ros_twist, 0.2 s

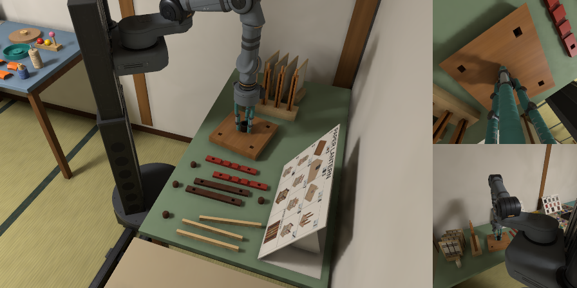R 433 -203 57, 1 -2 -100, -57 -82 1, 38. Base. Camera 46 -1245 999, 18 70 -69, 97 -24 0

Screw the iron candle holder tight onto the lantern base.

twist: {linear: {x: 0.006, y: 0.004, z: -0.005}, angular: {x: 0.00, y: 0.00, z: -0.94}}
gripper: {position: 0.032}
cmd_vel: {linear: {x: 0.000, y: 0.000}, angular: {z: 0.00}}
